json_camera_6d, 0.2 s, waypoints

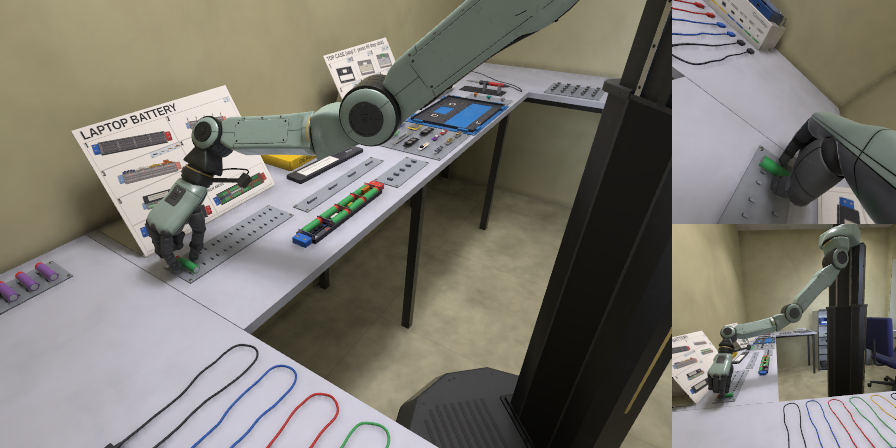R -319 72 916, -5 82 57, -63 42 -66, 9, tips 19 36 148, 21 76 150, 8 52 89, -13 48 80. Base. Camera 1334, -2 -84 -54
{"arm": {"position": [-0.319, 0.072, 0.916], "rotation": [0.777, 0.394, -0.491, -0.627, 0.417, -0.658], "gripper": 0.009, "thumb": [0.019, 0.036, 0.148], "index": [0.021, 0.076, 0.150], "middle": [0.008, 0.052, 0.089], "ring": [-0.013, 0.048, 0.080]}, "base": [0.000, 0.000, 0.000]}

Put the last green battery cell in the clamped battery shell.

{"arm": {"position": [-0.318, 0.076, 0.919], "rotation": [0.777, 0.396, -0.489, -0.627, 0.417, -0.658], "gripper": 0.009, "thumb": [0.019, 0.036, 0.148], "index": [0.020, 0.076, 0.150], "middle": [0.007, 0.052, 0.089], "ring": [-0.013, 0.048, 0.080]}, "base": [0.000, 0.000, 0.000]}
